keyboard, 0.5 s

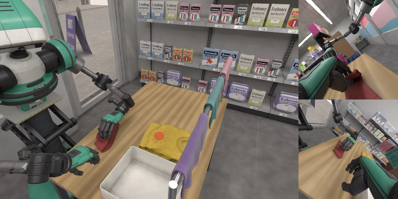R -250 569 420, 7 98 16, 38 -17 91, 35, tips 15 22 124, 21 72 125, 4 72 125, -13 72 121, -27 75 110. L -235 626 639, -30 80 -51, 40 60 70, 12, tips 15 -34 124, 21 -61 126, 4 -62 125, -12 -61 122, -28 -62 109. Base. Camera 666, -1 55 84, 100 2 0

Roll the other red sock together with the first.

R> x1 L> d4 w7 i11 l6 z10 thumb 0 3 0 index 0 -4 0 middle 0 -4 0 ring 0 -5 0 little 1 -4 0
